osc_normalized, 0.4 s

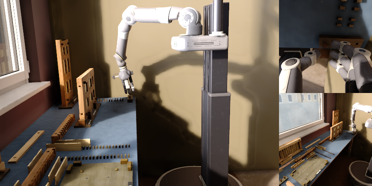R 448 -445 91, -20 -7 -98, 1 -100 7, 24, tips 0 -25 176, 30 22 178, 0 23 178, -30 23 178. Base. Camera 423 1704 529, -2 -98 -21, -100 3 -4

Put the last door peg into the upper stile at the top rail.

[0.007, -0.002, -0.021, 0.000, -0.007, -0.007, 0.68, 0.000, 0.000, 0.000, 0.000, 0.000, 0.000, 0.000, 0.000, 0.000, 0.000, 0.000, 0.000, 0.000, 0.000, 0.000]
